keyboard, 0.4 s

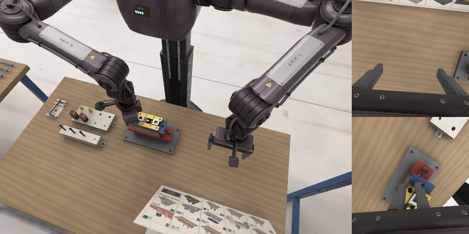R -185 708 384, 0 100 0, -31 0 95, 18. L 159 685 249, 0 100 0, -95 0 31, 110. Base. Camera 857, -2 87 49, 100 3 0

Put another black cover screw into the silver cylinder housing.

R> x4
